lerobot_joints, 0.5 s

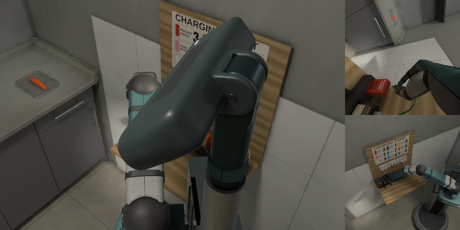R joints 90 62 73 -8 -42, 45 -757 998, -41 -36 -84, 53 -84 11, 0, tips 15 36 124, 16 56 125, 7 45 63. Torso joints 784. Base. Camera 23 441 1989, -4 -74 -67, -100 6 0
{"j1.pos": 90.3, "j2.pos": 61.9, "j3.pos": 73.4, "j4.pos": -7.9, "j5.pos": -42.1, "grip.pos": 0, "thumb_x.pos": 14.7, "thumb_y.pos": 36.0, "thumb_z.pos": 123.8, "index_x.pos": 16.4, "index_y.pos": 56.3, "index_z.pos": 125.1, "middle_x.pos": 6.6, "middle_y.pos": 44.8, "middle_z.pos": 62.9, "t1.pos": 784.3, "forward.pos": 0.0, "left.pos": 0.0, "turn_left.pos": 0.0}

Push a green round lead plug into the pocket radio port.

{"j1.pos": 90.4, "j2.pos": 63.7, "j3.pos": 74.5, "j4.pos": -13.4, "j5.pos": -43.3, "grip.pos": 0, "thumb_x.pos": 15.7, "thumb_y.pos": 46.5, "thumb_z.pos": 119.8, "index_x.pos": 18.1, "index_y.pos": 44.3, "index_z.pos": 121.1, "middle_x.pos": 6.6, "middle_y.pos": 44.9, "middle_z.pos": 62.8, "t1.pos": 784.3, "forward.pos": 0.0, "left.pos": 0.0, "turn_left.pos": 0.0}
